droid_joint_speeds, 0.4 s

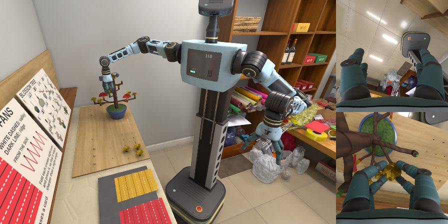R joints 62 102 -85 77 101 -69 -104, 290 -665 270, 0 0 -100, 23 97 0, 17, tips 19 -17 130, 19 16 130, -19 15 131, -19 -17 130. L joints -38 43 40 139 59 -110 102, 260 396 286, 0 0 -100, 0 -100 0, 112, tips 19 66 131, 19 -66 131, -19 -66 131, -19 66 131. Torso joints 851. Base. Camera 928 460 751, -67 -57 -47, -65 76 2

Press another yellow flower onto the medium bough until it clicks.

[0.00, 0.00, 0.00, -0.01, 0.00, 0.00, -0.01, 0.79, 0.002, -0.035, 0.008, -0.003, 0.051, 0.017, -0.003, 0.057, 0.020, -0.003, -0.054, 0.018, 0.00, 0.00, 0.00, 0.00, 0.00, 0.00, 0.00, 0.00, 0.000, 0.000, 0.000, 0.000, 0.000, 0.000, 0.000, 0.000, 0.000, 0.000, 0.000, 0.000, 0.000, 0.000, 0.000, 0.000]
